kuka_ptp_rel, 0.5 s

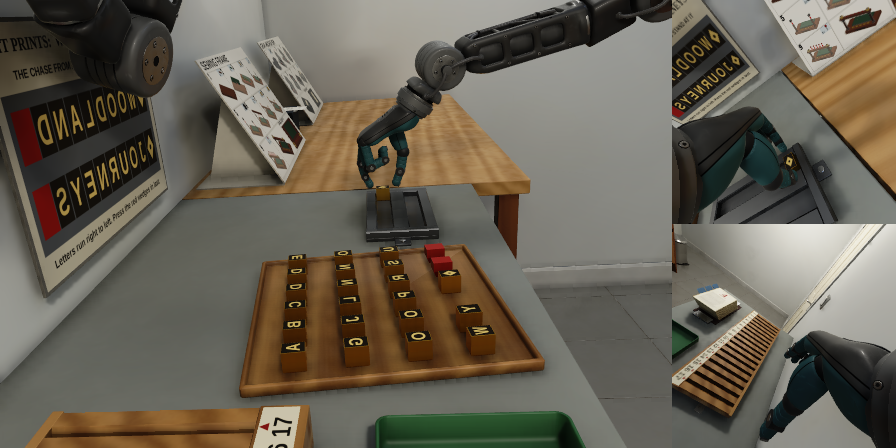R joints 17 20 6 118 21 -98 4, 531 -331 1217, 0 0 -100, 100 0 0, 96, tips 15 -12 123, 21 106 124, 4 106 125, -13 107 122. L joints -31 34 -77 116 -17 -42 -10, -91 -36 923, -1 1 -100, 0 100 1, 20, tips 15 -22 124, 15 -70 126, 7 -45 64, -10 -42 57. Torso joints 676. Camera 894 -45 1213, -93 -8 -35, -5 100 -8

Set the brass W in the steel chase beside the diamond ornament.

L: PTP_REL {A1 9.15, A2 2.99, A3 2.52, A4 6.43, A5 14.02, A6 -4.63, A7 -4.23}
L: GRIP(24.0)
L: SET_thumb({thumb_x 0.0, thumb_y -0.9, thumb_z 0.0})
L: SET_middle({middle_x -0.2, middle_y 0.5, middle_z 6.8})
L: SET_ring({ring_x 0.1, ring_y 1.5, ring_z 5.6})
